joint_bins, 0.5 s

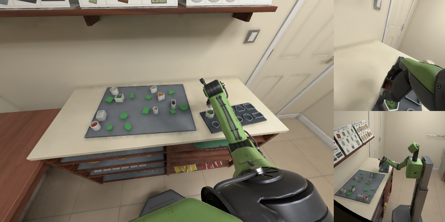R joints 23 37 106 -109 85, 522 -451 108, 30 0 -96, 4 -100 2, 30, tips 15 23 124, 24 68 125, 6 68 125, -10 43 56. Torso joints 689. Base. Head -18 48. Camera 125 -25 592, 64 -21 -74, -31 -95 0

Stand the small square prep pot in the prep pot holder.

128 128 129 127 128 39 128 128 128 128 128 128 128 128 128 128 128 128 128 154 126 100 128 128
